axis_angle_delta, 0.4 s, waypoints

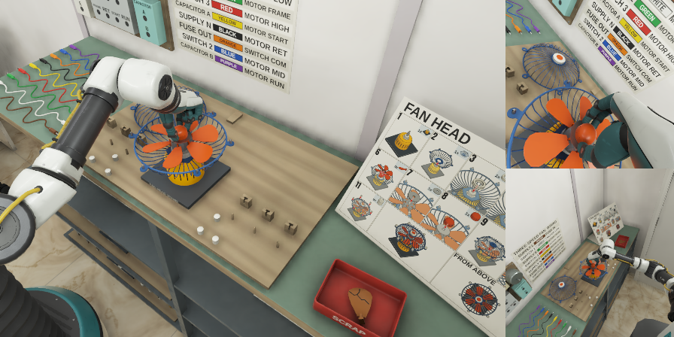R 488 -460 162, 0 1 -100, 99 15 0, 27, tips 14 26 124, 24 68 125, 6 68 125, -10 41 60, -21 39 55. Base. Camera -35 -890 731, 62 29 -72, 44 -90 1

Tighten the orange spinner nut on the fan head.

position: 0.0 0.0 0.1; rotation: -0.01 0.00 -1.00 46.7; gripper: 1.2; thumb: 0.4 1.7 -0.4; index: -0.1 -0.8 -0.2; middle: 0.0 -0.9 -0.3; ring: 0.0 0.1 -0.3; little: 0.0 0.1 -0.2
base: 0.0 0.0 0.0
